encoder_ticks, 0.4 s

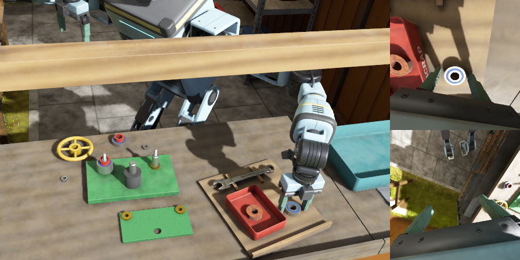R joints 125 28 -59 120 -65 116 -80, 347 -112 1124, 0 0 -100, 0 100 0, 110. L joints 112 101 -91 74 -87 84 -156, 289 753 895, 1 0 -100, -78 63 -1, 64. Torso joints 399. Base. Camera 1189 995 1848, -64 -44 -63, -62 78 10
3472,2363,1379,3408,1313,3363,1134,110,3327,3197,1009,2884,1057,3004,268,64,399,0,0,2048

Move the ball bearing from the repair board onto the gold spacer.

3472,2363,1379,3408,1313,3363,1135,110,3327,3198,1009,2885,1057,3004,268,36,399,0,0,2048
